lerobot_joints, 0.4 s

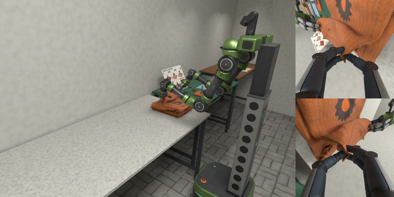R joints 3 19 95 15 -92 -84, 649 -105 966, 30 80 -51, -19 58 79, 0, tips 0 -4 141, 12 8 144, -12 8 144. L joints 6 17 97 14 -93 -82, 645 135 967, 36 -78 -52, 15 59 -79, 0, tips 0 5 141, 12 -7 144, -12 -8 144. Torso joints 638. Base. Camera -377 1723 1670, 57 -74 -36, -79 -62 3
{"right_j1.pos": 2.6, "right_j2.pos": 18.7, "right_j3.pos": 94.5, "right_j4.pos": 15.1, "right_j5.pos": -92.2, "right_j6.pos": -83.6, "right_grip.pos": 0, "right_thumb_x.pos": 0.0, "right_thumb_y.pos": -4.4, "right_thumb_z.pos": 140.6, "right_index_x.pos": 11.5, "right_index_y.pos": 8.3, "right_index_z.pos": 144.4, "right_middle_x.pos": -11.5, "right_middle_y.pos": 8.0, "right_middle_z.pos": 144.1, "left_j1.pos": 5.6, "left_j2.pos": 17.1, "left_j3.pos": 97.3, "left_j4.pos": 14.4, "left_j5.pos": -93.1, "left_j6.pos": -82.4, "left_grip.pos": 0, "left_thumb_x.pos": 0.0, "left_thumb_y.pos": 5.4, "left_thumb_z.pos": 140.6, "left_index_x.pos": 11.5, "left_index_y.pos": -7.5, "left_index_z.pos": 144.3, "left_middle_x.pos": -11.5, "left_middle_y.pos": -7.6, "left_middle_z.pos": 144.4, "t1.pos": 638.4, "forward.pos": 0.0, "left.pos": 0.0, "turn_left.pos": 0.0}

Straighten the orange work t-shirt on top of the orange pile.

{"right_j1.pos": 3.0, "right_j2.pos": 16.5, "right_j3.pos": 96.9, "right_j4.pos": 15.6, "right_j5.pos": -92.0, "right_j6.pos": -83.9, "right_grip.pos": 0, "right_thumb_x.pos": 0.0, "right_thumb_y.pos": 17.2, "right_thumb_z.pos": 126.8, "right_index_x.pos": 11.5, "right_index_y.pos": -12.5, "right_index_z.pos": 133.5, "right_middle_x.pos": -11.5, "right_middle_y.pos": -11.6, "right_middle_z.pos": 134.2, "left_j1.pos": 6.0, "left_j2.pos": 14.9, "left_j3.pos": 99.2, "left_j4.pos": 15.5, "left_j5.pos": -92.4, "left_j6.pos": -83.0, "left_grip.pos": 0, "left_thumb_x.pos": 0.0, "left_thumb_y.pos": -15.2, "left_thumb_z.pos": 127.9, "left_index_x.pos": 11.5, "left_index_y.pos": 12.2, "left_index_z.pos": 133.4, "left_middle_x.pos": -11.5, "left_middle_y.pos": 12.3, "left_middle_z.pos": 134.1, "t1.pos": 638.5, "forward.pos": 0.0, "left.pos": 0.1, "turn_left.pos": 0.0}
